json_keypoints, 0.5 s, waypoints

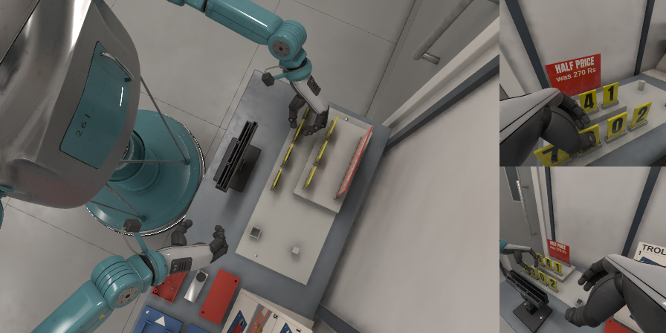R 358 -153 1053, -2 58 -81, 100 2 0, 45, tips 15 17 125, 21 77 125, 4 76 125. L 499 146 902, -9 -54 -84, -99 16 0, 19, tips 15 -30 124, 21 -64 125, 4 -64 125. Base. Camera 450 -173 2100, -3 16 -99, 96 28 1
{"right": {"points": [359.7, -223.4, 1150.2, 325.3, -154.1, 1053.0, 389.9, -152.6, 1052.7], "thumb": [15.2, 16.7, 124.5], "index": [21.0, 76.8, 125.0], "middle": [3.7, 76.0, 125.4]}, "left": {"points": [509.9, 210.3, 1002.7, 480.0, 149.2, 902.0, 518.2, 143.0, 901.9], "thumb": [14.9, -30.4, 124.2], "index": [21.1, -63.8, 125.3], "middle": [4.2, -64.4, 125.3]}, "base": [0.0, 0.0, 0.000]}

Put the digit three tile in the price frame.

{"right": {"points": [359.6, -223.5, 1150.1, 325.2, -154.1, 1052.9, 389.9, -152.6, 1052.6], "thumb": [15.3, 16.6, 124.5]}, "left": {"points": [509.3, 210.2, 990.1, 482.5, 148.5, 889.2, 516.5, 143.2, 889.3], "thumb": [15.2, -34.2, 124.7], "index": [21.1, -60.8, 125.2], "middle": [4.2, -60.4, 125.3]}, "base": [-0.1, -0.1, 0.000]}
